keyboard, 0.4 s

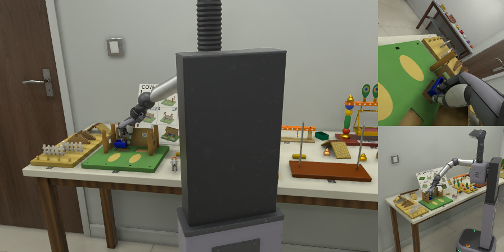R -275 463 1207, 0 100 0, -98 0 20, 0, tips 13 34 105, 20 46 106, 6 46 106, -8 35 51. Base. Camera 1296, -1 32 95, 100 3 0

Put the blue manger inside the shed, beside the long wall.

> d1 f1
